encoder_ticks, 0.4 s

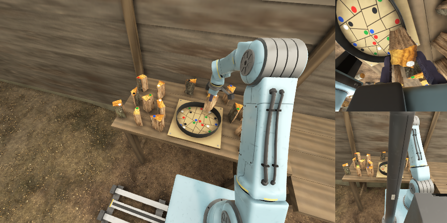R joints -13 39 0 94 -15 54 -72, 595 122 164, 0 -1 -100, 95 -32 0, 48. Torso joints 532. Base. Camera 13 205 733, 59 17 -79, 27 -96 0
1899,2497,2045,3120,1880,2663,1223,48,532,0,0,2048

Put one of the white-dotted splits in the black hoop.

1903,2529,2048,3126,1890,2616,1237,39,532,0,0,2048
